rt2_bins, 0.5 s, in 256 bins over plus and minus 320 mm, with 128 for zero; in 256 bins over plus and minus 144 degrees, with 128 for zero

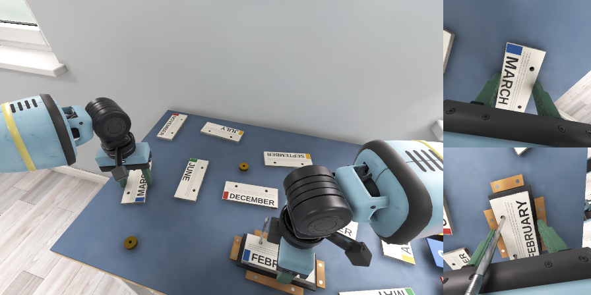R 376 -127 788, 0 -2 -100, -95 30 -1, 70. L 573 230 775, 0 0 -100, -9 100 0, 56. Base. Head 0 44. Camera 218 0 1245, 72 0 -69, 0 -100 0

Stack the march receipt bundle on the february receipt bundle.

0 128 124 146 128 128 128 93 117 109 149 128 128 114 141 128 128 128 128 128
